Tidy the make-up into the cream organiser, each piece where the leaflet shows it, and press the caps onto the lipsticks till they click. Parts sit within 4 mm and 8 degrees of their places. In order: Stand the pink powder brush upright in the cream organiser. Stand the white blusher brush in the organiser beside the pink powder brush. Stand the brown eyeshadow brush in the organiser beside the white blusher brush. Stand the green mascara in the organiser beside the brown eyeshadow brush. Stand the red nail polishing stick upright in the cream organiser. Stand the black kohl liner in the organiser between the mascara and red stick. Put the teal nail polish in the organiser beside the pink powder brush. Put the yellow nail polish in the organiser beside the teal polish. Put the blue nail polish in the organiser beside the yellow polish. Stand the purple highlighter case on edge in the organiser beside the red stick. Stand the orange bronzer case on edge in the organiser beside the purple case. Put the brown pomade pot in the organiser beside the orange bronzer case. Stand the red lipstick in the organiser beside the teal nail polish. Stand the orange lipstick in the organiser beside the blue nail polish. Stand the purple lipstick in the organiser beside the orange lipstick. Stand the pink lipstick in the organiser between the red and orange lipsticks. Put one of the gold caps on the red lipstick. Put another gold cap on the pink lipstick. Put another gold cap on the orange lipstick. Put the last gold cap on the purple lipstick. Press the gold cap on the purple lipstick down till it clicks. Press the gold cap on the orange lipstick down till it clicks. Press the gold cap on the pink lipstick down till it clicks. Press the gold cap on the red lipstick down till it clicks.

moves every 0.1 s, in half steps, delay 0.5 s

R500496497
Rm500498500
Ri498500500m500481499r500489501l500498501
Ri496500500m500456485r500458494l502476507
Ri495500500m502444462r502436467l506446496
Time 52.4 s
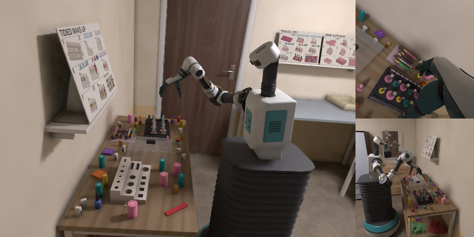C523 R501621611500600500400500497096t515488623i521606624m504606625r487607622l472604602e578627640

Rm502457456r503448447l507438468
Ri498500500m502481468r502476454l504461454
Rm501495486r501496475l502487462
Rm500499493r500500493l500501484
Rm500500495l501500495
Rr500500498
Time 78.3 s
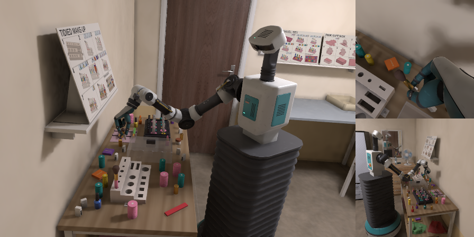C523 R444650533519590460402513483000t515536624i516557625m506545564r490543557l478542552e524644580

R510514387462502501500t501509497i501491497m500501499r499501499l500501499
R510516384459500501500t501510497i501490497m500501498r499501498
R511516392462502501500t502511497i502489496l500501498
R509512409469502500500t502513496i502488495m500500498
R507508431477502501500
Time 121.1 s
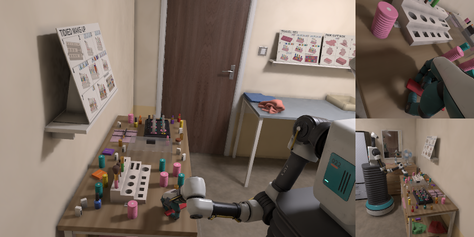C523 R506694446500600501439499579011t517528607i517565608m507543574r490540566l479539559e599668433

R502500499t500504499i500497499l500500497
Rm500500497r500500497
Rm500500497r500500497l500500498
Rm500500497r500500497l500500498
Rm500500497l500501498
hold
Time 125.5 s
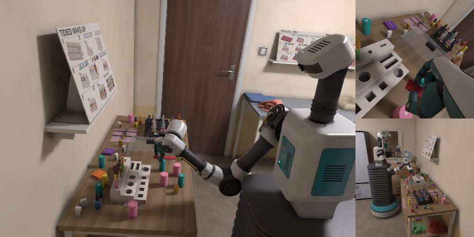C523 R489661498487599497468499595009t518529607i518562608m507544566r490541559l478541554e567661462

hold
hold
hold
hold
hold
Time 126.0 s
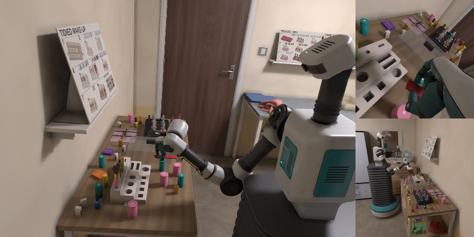C523 R490661498487599497468499595009t518529607i518562608m507544566r490541559l478541554e567661463

R485492507498504510500
R466486515494510521500
R444480523489518533500
R431478529487522540500
R422482534486524546500
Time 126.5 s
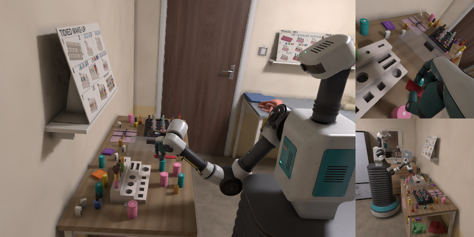C523 R490661498487599497468499595009t518529607i518562608m507544566r490541559l478541554e567661463

R420486536486524548500
R419494534484526550500
R417496535484526550500
R417500535486526551500
R419502534486524548500
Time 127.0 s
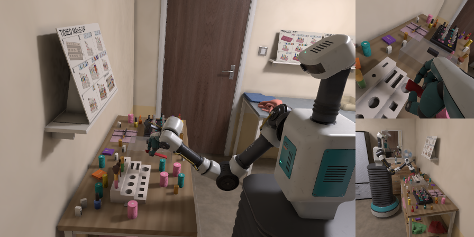C523 R477657503464593492481501598009t518529607i518562608m507544566r490541559l478541554e564659468

R427502528488522544500
R438500523490518537500
R453500516493514529500
R468498511494510521500
R484496506497506513500
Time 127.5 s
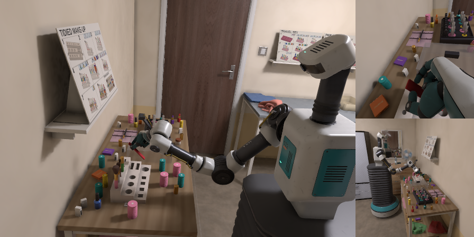C523 R452656513425566493502512599009t518529607i518562608m507544566r490541559l478541554e559655473

hold
hold
hold
R502500496
R499504496498498501500
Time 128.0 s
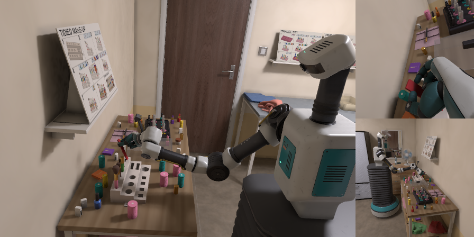C523 R440656518412548498509520597009t518529607i518562608m507544566r490541559l478541554e554651473

R496506495
R493502498
R489500499
R490500501
R497502503501502504500
R504498505502502512500
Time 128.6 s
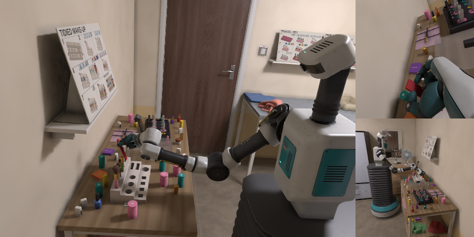C523 R440657517412547498508521597009t518529607i518562608m507544566r490541559l478541554e555651473

R511496504503500519500
R515496503505500525500
R520496499509500529500
R522496492512496529500
R528496484514492514500
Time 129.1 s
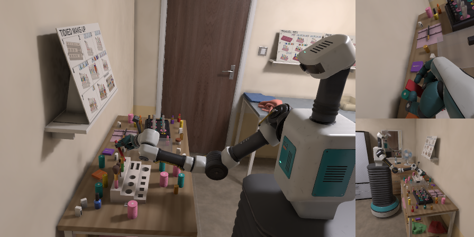C523 R437658518411546498508521597009t518529607i518562608m507544566r490541559l478541554e553650473

R531498481515490496500
R522496486511494491500
hold
hold
hold
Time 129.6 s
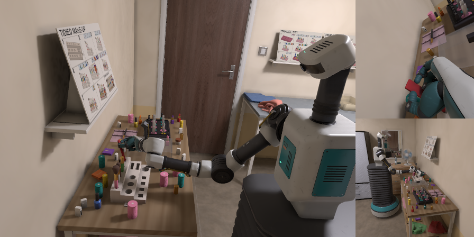C523 R441658518403526499503516599009t518529607i518562608m507544566r490541559l478541554e563657475

hold
R512504493506498495500
R518512487512496490500
R520524486513496484500
R515528490509498482500
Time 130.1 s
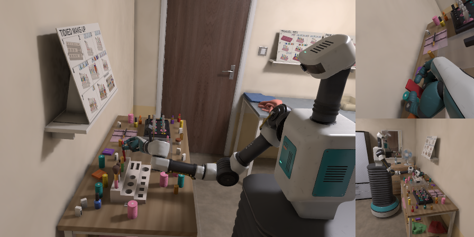C523 R444658516404530497500510600009t518529607i518562608m507544566r490541559l478541554e566659475

R509532492503500479500
R505530496502500480500
R500516497501500486500
hold
hold
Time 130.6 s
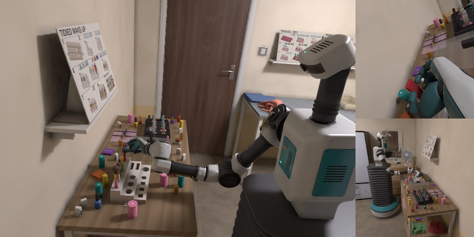C523 R447662514407537498499503600009t518529607i518562608m507544566r490541559l478541554e569660474

hold
R502498499i500498499
Rt499500500i500499500
Rt500498500i500502500
Rt500495500i500505500
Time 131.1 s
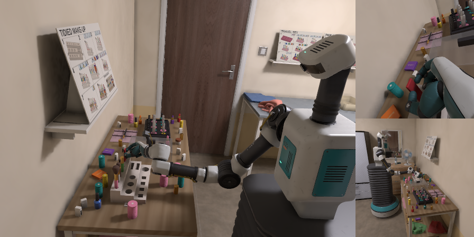C523 R448668514412548498499502600009t518529607i518562608m507544566r490541559l478541554e567660473

Rt500495500i499508500m500500502r500500502l500500501
Ri499506500m500499505r500498503l501499503
Rm500500505r501498503l501498503
Rm500500505r500499503l501499504
R509484498r500500502l500500502
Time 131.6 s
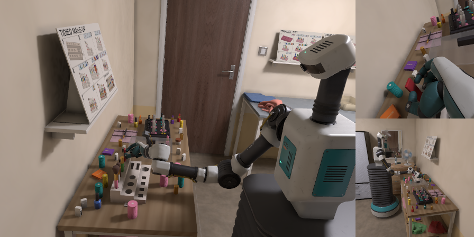C523 R448668514412548498499502600010t518528607i518562608m507544566r490541559l478541554e567660473

R521464500m500500502r500500502l500500502
R536458514504496492500r500500502
R542472535510488481500
R544490549514482473500m500500501
R542498556516480469500
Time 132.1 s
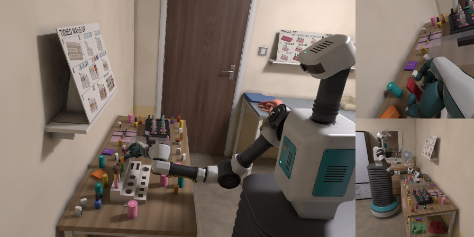C523 R448668514412548498499502600018t518524607i517569608m507544573r490540564l479539558e568660473

R539502556514480467500
R538504554514480467500
R534504547512482471500
R528500539512486477500
R519500526508492485500
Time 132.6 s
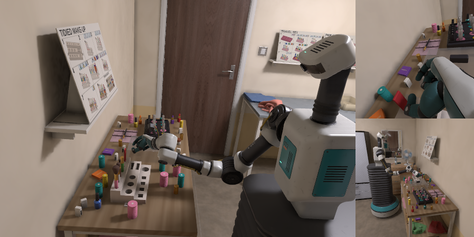C523 R457663522420559495490496599018t518524607i517569608m507544574r490540565l479539559e573661480

hold
hold
R500494497500500500500
hold
R502496499
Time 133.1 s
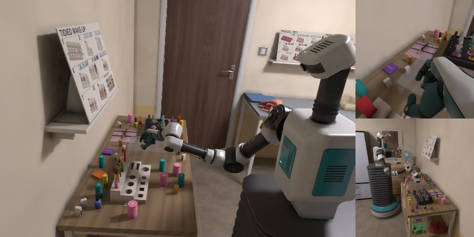C523 R465665534437577492474489596018t518524607i517570608m507544574r490540565l479539559e578656496

hold
Rt500498504i499504506
Rt500489513i497515515
Rt502477517i498528516
Rt498470513i499530509
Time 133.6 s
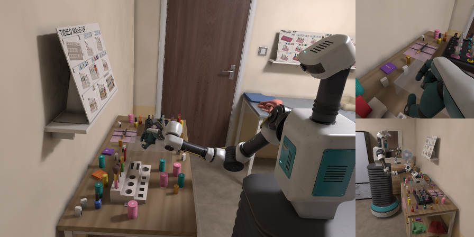C523 R466666535438578492473489596018t518524607i517570608m507544574r490540565l479539559e578656497

Rt499475505
Rt497487499i501508499
Rt499494498
Rt499498499
hold
B499497502
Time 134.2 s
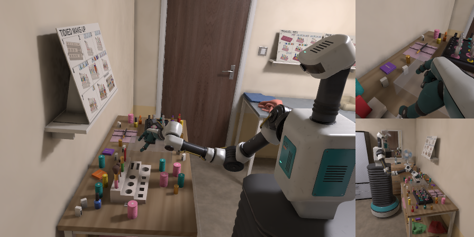C523 R466666535438578492473489596066t517493625i515604624m507544574r490540565l479539559e578656497

B498492506
R503496500 B497486512
B495481517
B494475521
B493471524
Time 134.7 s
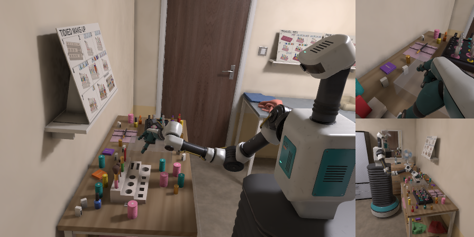C523 R466666535438578492473489596071t516488623i515605624m507544574r490540565l479539559e578656497

B492466528
B490462532
B490458536
B489454539
B489452540
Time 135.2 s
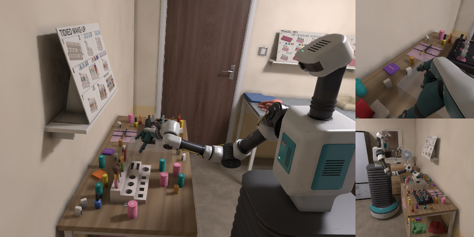C523 R461666536439578488467489594071t516488623i515605624m507544574r490540565l479539559e575655506

B489450541
B489450542
B488450542
B488450543
B489450542
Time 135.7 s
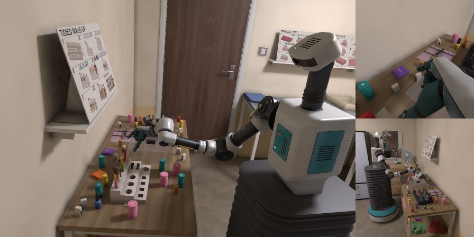C523 R452666538441578481457489589071t516488623i515605624m507544574r490540565l479539559e570655519

B489452540
B489455537
B490458536
B491461533
B492466529
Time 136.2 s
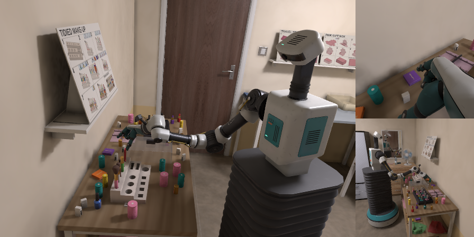C523 R440665538444578472443489582071t516488623i515605624m507544574r490540565l479539559e560656537

B493471525
B494476521
B495480516
B496486511
B498492507
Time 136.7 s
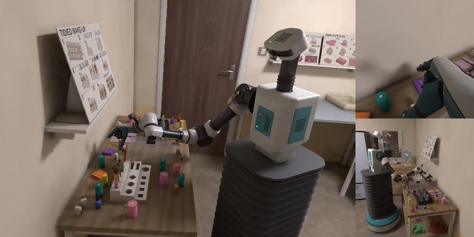C523 R430666537448578465433489574071t516488623i515605624m507544574r490540565l479539559e548656552

hold
hold
hold
hold
hold
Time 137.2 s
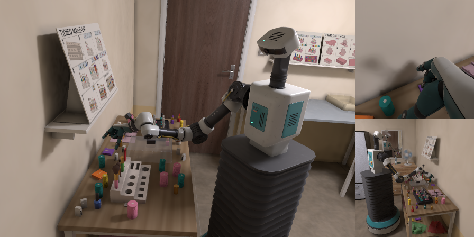C523 R425666536451578462429489569071t516488623i515605624m507544574r490540565l479539559e541656559

hold
hold
R504498520510494494500t500516502i500490502
R505502543520486486500t500517502i500489502
R504506573532478479500t500516501i500488501
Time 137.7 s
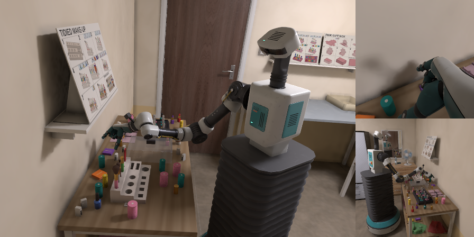C523 R425665536451578462429489569071t516488623i515605624m507544574r490540565l479539559e541656559

R505510590539472472500t500511500i500489500
R505510600544470471500t499511500i499490500
R507510601545470470500t499514500i499490500
R507510599545470470500t500512500i500490500
R506508597545470470500t500509500i500490500
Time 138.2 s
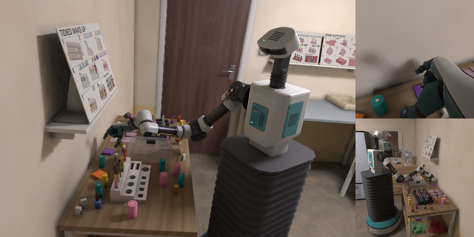C523 R425667542458584466424487564053t516502625i515595626m507544574r490540565l479539559e540654563

R505512600547470469500t500508500i500488500
R507514601547468469500t500509500i500487500
R508516600545468470500t500504500i500492500
R508516600545468470500t501505499i501493499m500500499r500501499l500500499
R507518596545470470500t500504500i500495500m499500500r500500501l500500501
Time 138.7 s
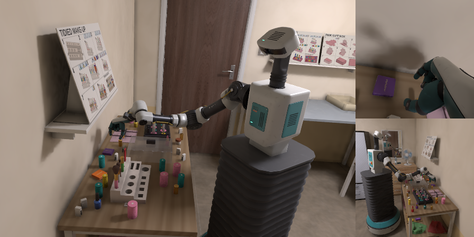C523 R427671568486599495408489537027t515520625i515580626m507544574r490540565l479539559e535644576

R509520592544472471500t500504499i500495499m500500499r500501500l501500500
R509518576538476476500t500505499i500494499m500500497r500500498l500501498
R509512558528480484500t500501500i500499500m500500501r500500501l501500500
R506504532516488491500r500500501l500500501
Rm500500502
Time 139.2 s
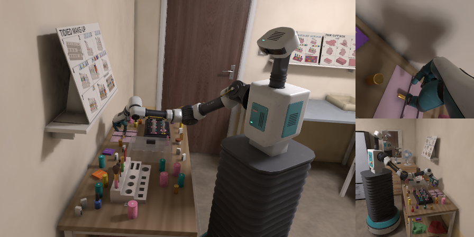C523 R429676597510592537401508507010t515529624i515564625m507544574r490540565l479539559e528636576

hold
hold
hold
R510496499
R516496500503502500500
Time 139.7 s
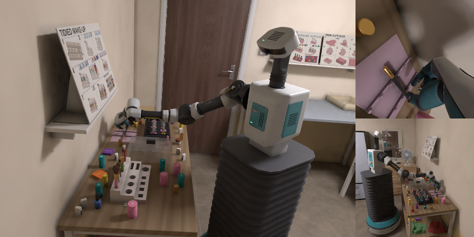C523 R430680611515581556402521496006t515532624i515562626m506544574r490540566l479539559e525635573

hold
hold
hold
hold
R505516496
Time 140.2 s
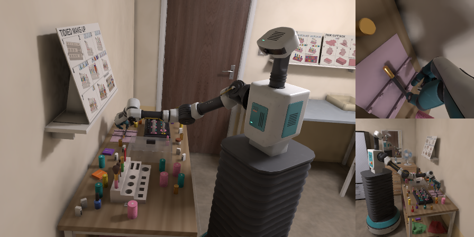C523 R430680610515581557402521497007t515531624i515562626m507544574r490540566l479539560e525635573

R506536495
R506544495
R504532499
R503516500
hold
Ri500501500
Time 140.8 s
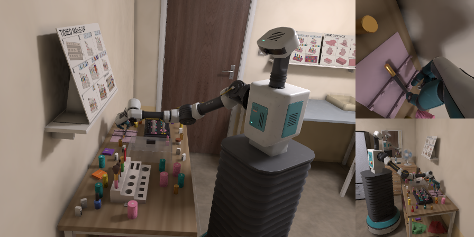C523 R431680611516580557402521498007t515531624i515562626m507544574r490540566l479539560e526636574

hold
hold
Rt500505500i501495500
hold
Rt500505500
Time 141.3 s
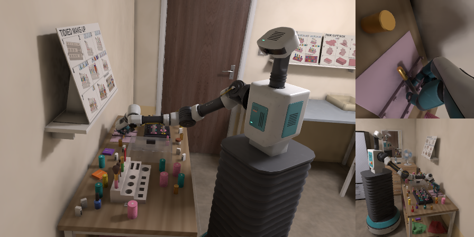C523 R431688610516580557402521498006t515531624i515561625m507544574r490540566l479539560e526637571

Rt500505500i501494500
Rt500501500i500498500
Rt500506498i501494498m500500499r500500499l500500499
Rt501511496i502489495m500500497r500500497l500500497
Rl501500497
R504482499t501506498i501493498m500500497r500500497
R504456499t501504498i501495498m500500497r500500497l501501497
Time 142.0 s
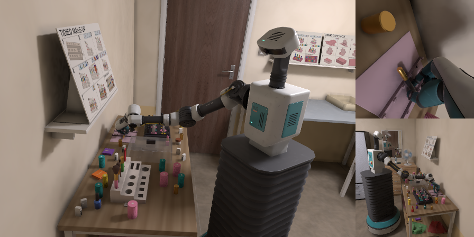C523 R431688610516580557402521498000t515536625i516558626m507544574r490540566l479539560e526637571

R509430489494504505500m500500497
R518418472487512513500m500500497r500500497
R527418454481518518500t500506498m500500497r500501498l500501498
R531420443478522521500t500508498i500493498m500500497r500501498
R531426440477524522500t501509498i501492498m500500497r500501498l500501498
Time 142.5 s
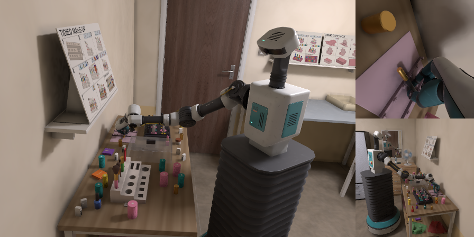C523 R431688610516580557402521498000t515537624i516557625m507544571r490540563l479539557e526637571

R531432440477524522500t501510497i501491497m500500497r500501498
R529436442477524522500t502511497i502489496r500501498l500501498
R526442441475524521500t502512496i502488495m500501498
R520454446477522519500i502488496r499501498
R515466456482518515500
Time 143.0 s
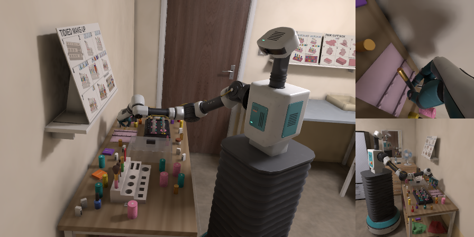C523 R436669601511589545401508508000t515537624i516557625m507544566r490541559l479541553e535634588

R510478471488512510500
Rt501508497i501492497
Rt501504499i501495499
Rm500499501r500500501l500499501
Rm500499502r500500502
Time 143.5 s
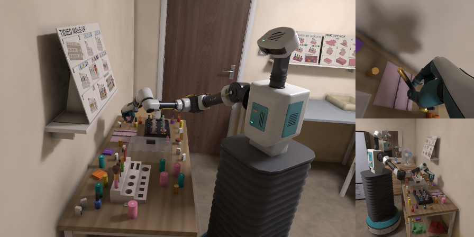C523 R442656586501597526404494527000t515537624i516556625m507545563r490542556l478542551e539625598

Rl501499502 B500501500
B496507500
R503496497 B489519500
B482532500
B478541500
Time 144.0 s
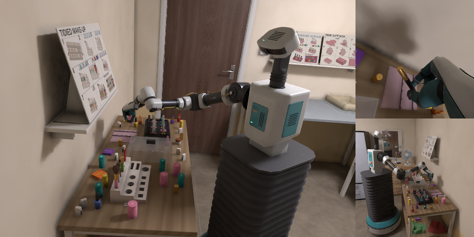C523 R442654584499598522405492531000t515536624i516557626m507545563r490543556l478542551e539625599

B476544500
B478542500
B481535500
B487524500
hold
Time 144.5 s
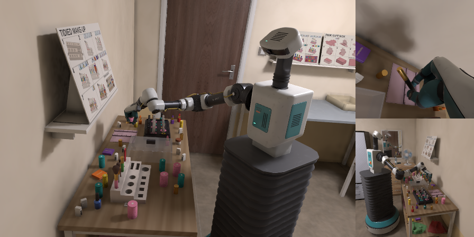C523 R451655578499598522405492531000t515536624i517557626m507544565r490542558l479541553e551624592

hold
hold
hold
hold
hold
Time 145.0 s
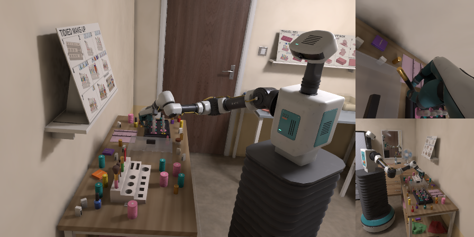C523 R469654567498598522405491530000t515536624i517557626m507544565r490542558l479541553e565624583

hold
hold
hold
hold
R502494496498502501500
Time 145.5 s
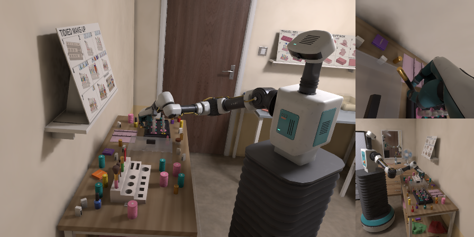C523 R467655568499598522405492531000t515536624i517557626m507544565r490542558l479541553e565624583

R498490478494508508500
R492486460484516516500
R487482435477524525500
R484478422470530530500
R481480412467534535500t501506498i500494497m500500501
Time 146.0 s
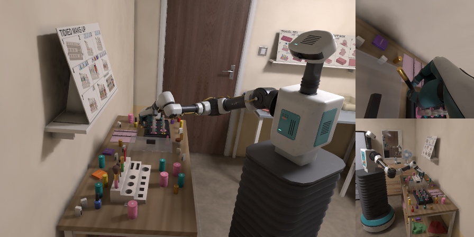C523 R468655568499598522405492531000t515536624i517557626m507544565r490543558l479541553e565625583

R478484409466536537500t502508498i501493497
R480490407466536537500t502506498i501495498
R481494409464536535500t502507498i501494498m500500499l500500499
R483500408464536535500t501508497i501492497m500500498r500500499
R481506409467536535500t500505499i500495499
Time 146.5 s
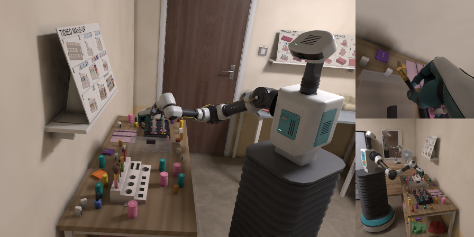C523 R464651554484599505415483549000t515536624i517557626m507544565r490542558l479541553e562639569

R482514410467534535500i500495498m499500500
R483518418470532533500m500500501
R487524425472528529500t501506498r500500501l500500501
R489526434475524526500
R488528439477522525500i501495499
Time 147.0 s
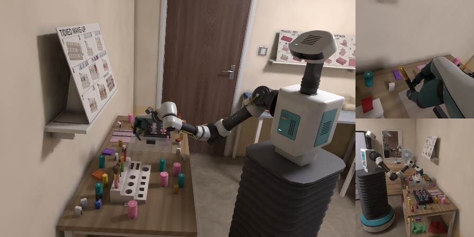C523 R458650530453587486441481579000t516537624i516556625m507544565r490542558l478541552e562654539

R488528442478522524500t501505499m500500501
R492524450481518518500
R493518461486514514500
R498508478492508509500
hold
